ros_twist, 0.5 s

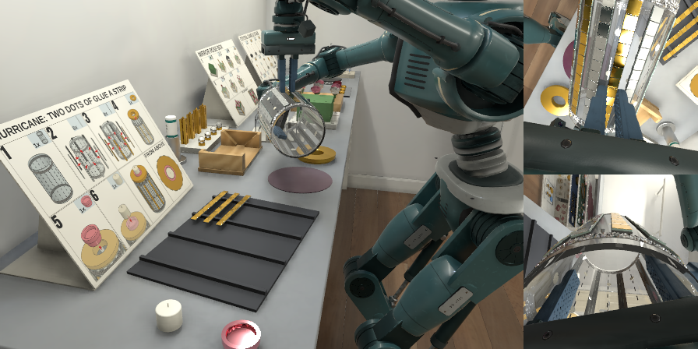R 389 -22 186, -25 97 -2, -30 -6 95, 82. L 392 -17 259, -1 -2 -100, 97 23 -1, 11. Base. Camera 397 949 459, 5 -92 -40, -100 -5 0

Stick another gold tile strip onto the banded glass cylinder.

right_twist: {linear: {x: 0.000, y: 0.000, z: 0.000}, angular: {x: 0.00, y: 0.00, z: 0.00}}
right_gripper: {position: 0.110}
left_twist: {linear: {x: -0.001, y: -0.001, z: -0.003}, angular: {x: 0.00, y: 0.00, z: 0.00}}
left_gripper: {position: 0.025}
cmd_vel: {linear: {x: 0.000, y: 0.000}, angular: {z: 0.000}}
